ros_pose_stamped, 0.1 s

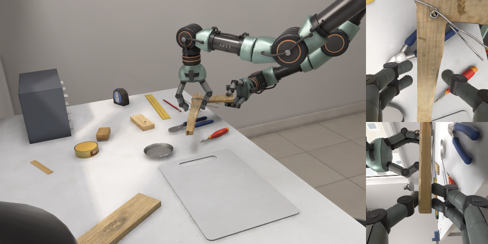R 545 58 842, 21 98 1, -1 1 -100, 9, tips 0 -14 145, 12 12 146, -12 11 146. L 628 187 852, 0 -4 -100, -96 -29 1, 39, tips 0 29 146, 12 -27 147, -12 -27 147. Camera 149 1296 1302, 39 -83 -39, -91 -41 -6
right_pose: {position: {x: 0.5448, y: 0.0582, z: 0.8421}, orientation: {x: -0.700, y: 0.079, z: -0.072, w: 0.706}}
right_gripper: {position: 0.0090}
right_thumb: {thumb_x: 0.0000, thumb_y: -0.0145, thumb_z: 0.1448}
right_index: {index_x: 0.0115, index_y: 0.0118, index_z: 0.1461}
right_middle: {middle_x: -0.0115, middle_y: 0.0113, middle_z: 0.1460}
left_pose: {position: {x: 0.6280, y: 0.1868, z: 0.8522}, orientation: {x: 0.804, y: -0.594, z: 0.013, w: 0.013}}
left_gripper: {position: 0.0392}
left_thumb: {thumb_x: 0.0000, thumb_y: 0.0288, thumb_z: 0.1455}
left_index: {index_x: 0.0115, index_y: -0.0275, index_z: 0.1469}
left_middle: {middle_x: -0.0115, middle_y: -0.0274, middle_z: 0.1467}

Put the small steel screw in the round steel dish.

right_pose: {position: {x: 0.5446, y: 0.0582, z: 0.8426}, orientation: {x: -0.698, y: 0.078, z: -0.073, w: 0.708}}
right_gripper: {position: 0.0000}
right_thumb: {thumb_x: 0.0000, thumb_y: 0.0089, thumb_z: 0.1327}
right_index: {index_x: 0.0115, index_y: -0.0071, index_z: 0.1373}
right_middle: {middle_x: -0.0115, middle_y: -0.0065, middle_z: 0.1380}
left_pose: {position: {x: 0.6282, y: 0.1852, z: 0.8579}, orientation: {x: 0.804, y: -0.594, z: 0.013, w: 0.013}}
left_gripper: {position: 0.0394}
left_thumb: {thumb_x: 0.0000, thumb_y: 0.0293, thumb_z: 0.1455}
left_index: {index_x: 0.0115, index_y: -0.0276, index_z: 0.1468}
left_middle: {middle_x: -0.0115, middle_y: -0.0270, middle_z: 0.1466}
